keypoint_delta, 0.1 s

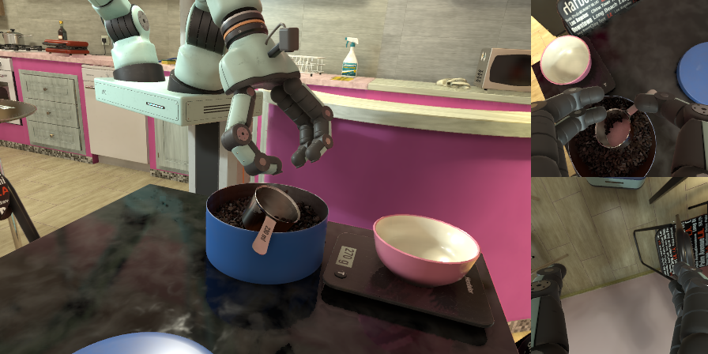R -672 96 745, 0 100 0, 74 0 -67, 152, tips 0 -92 177, 15 90 178, -15 90 178. L 45 148 462, 39 86 -34, -74 7 -67, 38, tips 0 31 158, 15 -29 160, -15 -29 160. Camera 1074, 2 33 94, 100 -6 0

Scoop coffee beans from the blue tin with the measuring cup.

R500500500 L512499489473510510475513494t500500500i500500500m500500500
